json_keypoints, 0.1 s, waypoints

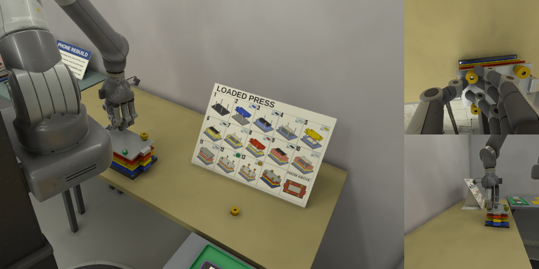R 357 237 115, -5 -1 -100, 8 -100 0, 12, tips 0 -19 174, 30 12 178, 0 17 178, -30 -3 172. Base. Camera -145 -646 794, 60 55 -58, 71 -70 7
{"arm": {"points": [362.1, 238.2, 235.2, 355.4, 253.3, 115.2, 358.0, 221.0, 115.4], "thumb": [0.0, -18.7, 174.5], "index": [30.3, 12.2, 178.1], "middle": [0.0, 17.0, 177.9], "ring": [-30.3, -3.4, 171.9]}, "base": [0.0, 0.0, 0.000]}

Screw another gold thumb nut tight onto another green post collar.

{"arm": {"points": [364.4, 243.2, 235.2, 368.0, 254.1, 115.3, 353.7, 240.2, 115.3], "thumb": [0.0, 6.1, 162.2], "index": [30.3, -3.0, 170.9], "middle": [0.0, -1.1, 170.8], "ring": [-30.3, -3.5, 171.9]}}
